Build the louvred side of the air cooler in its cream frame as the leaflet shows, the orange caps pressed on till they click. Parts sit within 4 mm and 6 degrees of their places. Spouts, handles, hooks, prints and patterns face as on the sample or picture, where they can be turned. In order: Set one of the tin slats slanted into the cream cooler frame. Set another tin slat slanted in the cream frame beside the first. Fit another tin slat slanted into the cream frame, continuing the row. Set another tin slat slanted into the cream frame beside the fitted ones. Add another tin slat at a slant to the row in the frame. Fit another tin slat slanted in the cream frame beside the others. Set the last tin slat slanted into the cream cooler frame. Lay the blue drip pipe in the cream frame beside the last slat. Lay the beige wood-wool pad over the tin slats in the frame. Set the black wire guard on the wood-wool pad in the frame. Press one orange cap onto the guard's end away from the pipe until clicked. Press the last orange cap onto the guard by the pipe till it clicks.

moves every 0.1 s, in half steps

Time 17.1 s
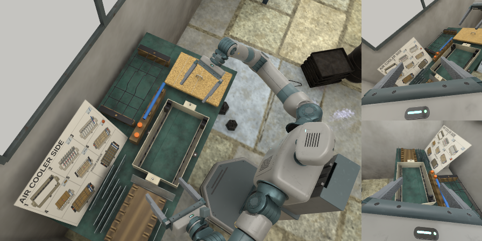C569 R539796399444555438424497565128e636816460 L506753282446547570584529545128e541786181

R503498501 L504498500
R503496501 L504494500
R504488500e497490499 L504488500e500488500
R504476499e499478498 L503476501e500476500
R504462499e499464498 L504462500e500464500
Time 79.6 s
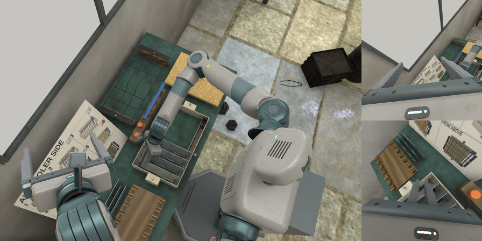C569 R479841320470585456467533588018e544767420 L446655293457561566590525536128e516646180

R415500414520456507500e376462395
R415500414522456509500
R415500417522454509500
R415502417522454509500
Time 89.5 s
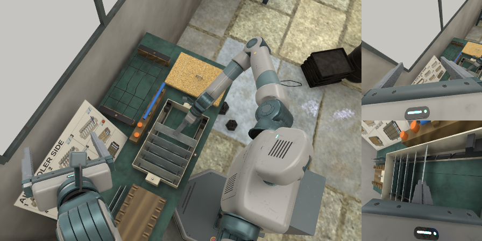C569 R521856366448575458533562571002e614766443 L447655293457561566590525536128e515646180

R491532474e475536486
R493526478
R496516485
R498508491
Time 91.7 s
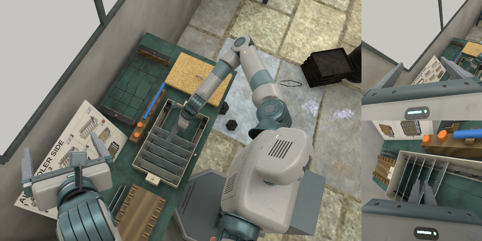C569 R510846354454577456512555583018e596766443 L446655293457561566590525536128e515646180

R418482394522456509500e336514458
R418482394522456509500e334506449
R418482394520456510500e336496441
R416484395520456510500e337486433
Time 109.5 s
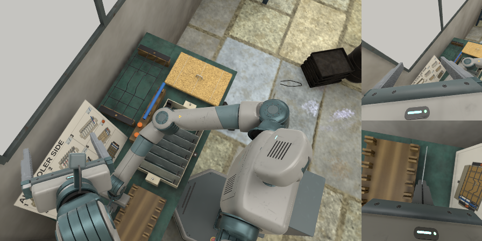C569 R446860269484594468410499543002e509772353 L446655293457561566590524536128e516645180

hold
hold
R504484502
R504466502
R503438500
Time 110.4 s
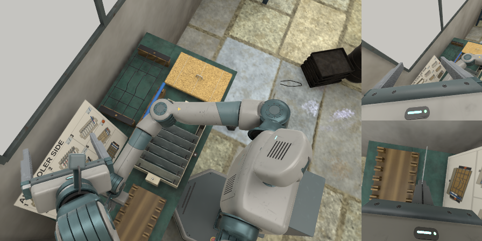C569 R447842270484593468410500544002e507763359 L446655293457561566590524536128e516645180

R544436582488524497500
R557458610484532495500
R565472624482536493500
R567478630481540492500e571508654
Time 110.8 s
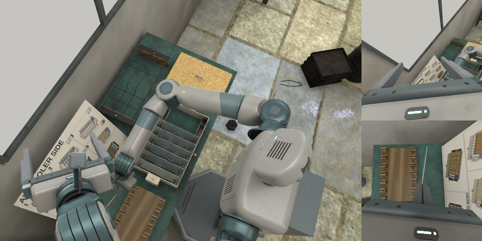C569 R455835287480591463420506559002e512761380 L446655293457561566590524536128e516645180

R569484631481540492500e582510649
R567484630481540492500e593512643
R567484630481540492500e603514637
R569484631481540492500e611510631
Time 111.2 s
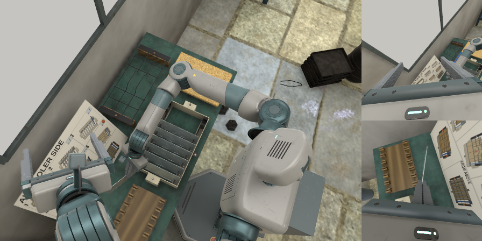C569 R465833308475588459435516575002e526763404 L446655293457561566590524536128e516645180

R569486631480540493500e621510624
R573488630480540493500e629508615
R576490628480540493500e638506607
R581494624481540492500e643504597
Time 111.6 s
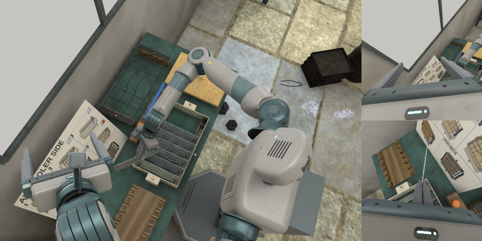C569 R477831329469584456454528585002e546764424 L446655293457561566590524536128e516646180

R586498621481540492500e652502589
R591502614482540493500e657500579
R596506611481540494500e663494570
R601510607482540493500e666488561
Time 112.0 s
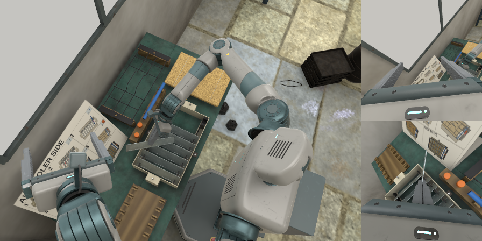C569 R491832347462581455475538589002e571764437 L446655293457561566590524536128e516646180

R602512606481540492500e666478551
R602512606481540492500e666470541
R604512605481540494500e664458532
R604514605481540494500
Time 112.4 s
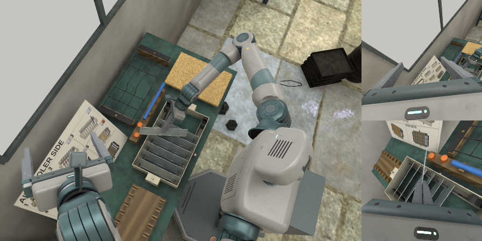C569 R507834365455577456497548588002e599760445 L447655293457561566590525536128e516646180

R604514605482540493500
R604514605481540492500
R601512604482540493500
R596516598482538493500
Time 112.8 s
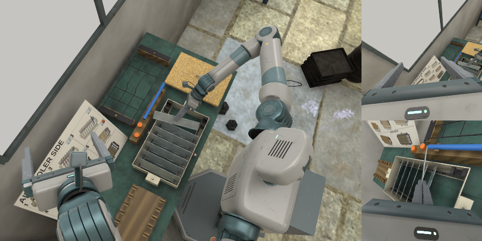C569 R523836382448575459518557580002e623751446 L447655293457561566590525536128e515646180

R587518589484536495500
R564524565486530495500
R537528540490522497500
R515522516495512496500
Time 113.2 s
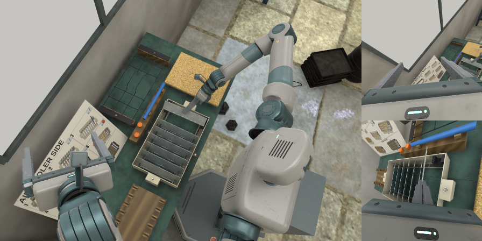C569 R533840392443573462531562572002e635743445 L447655293457561566590525536128e515646180

R505512504
hold
hold
hold
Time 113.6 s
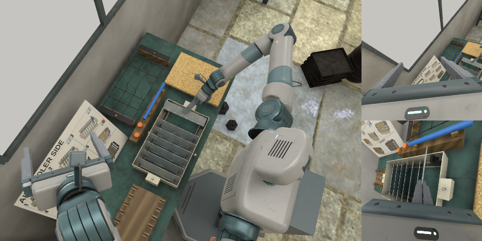C569 R533842392444573462533562571002e635743445 L446655293457561566590525536128e515646180

hold
hold
R500498497
R499498496
hold
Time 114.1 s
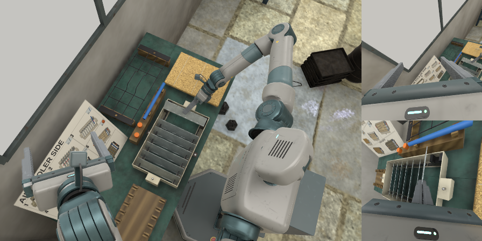C569 R533842392444574462533562571002e635743445 L447655293457561566590525536128e515646180

R501498494
hold
hold
hold
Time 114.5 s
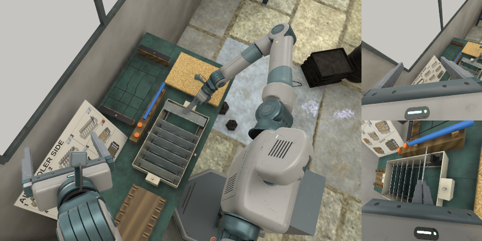C569 R533842392444574462533562571002e635743445 L447655293457561566590525536128e515646180

R502504496501502502500
R504512495
R504528492
R501542492
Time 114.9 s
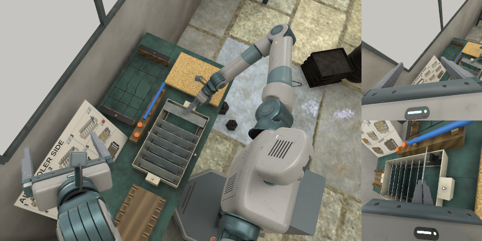C569 R533844392443573463533562571002e635745445 L447655293457561566590525536128e515646180

R499550488
R496554485
R494548482
R492544479
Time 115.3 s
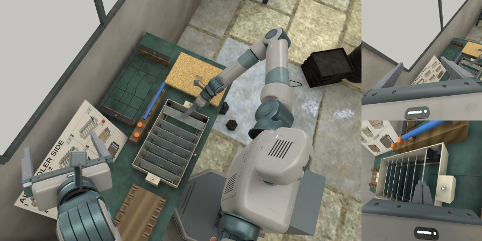C569 R532853390443573463533562571002e632751445 L447655293457561566590525536128e515646180

R489538476e476540495
R490536473
R491532474
R492526479
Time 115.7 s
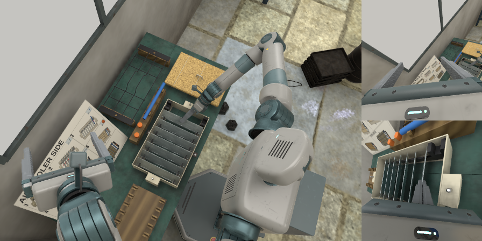C569 R530859386443573463533562571002e629757444 L447655293457561566590525536128e515646180

R495516486
hold
hold
hold
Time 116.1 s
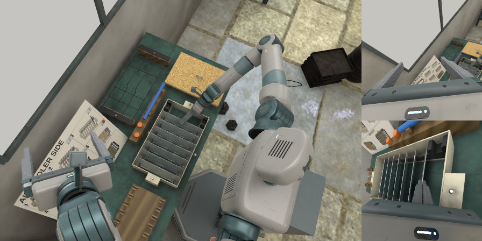C569 R530860385443573463534562571002e628760443 L447655293457561566590525536128e515646180

R502498496500500500512
hold
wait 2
R502496499
R504488505
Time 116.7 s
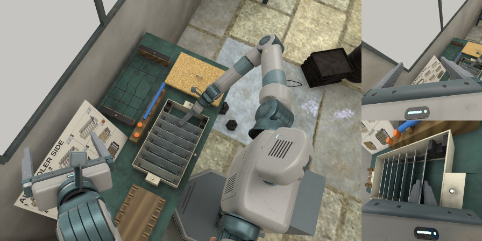C569 R530860385443573463534562571014e628760443 L447655293457561566590525536128e515646180

R508476514
R514456525501496502500
R520438533504490502500
R519428528511480504500
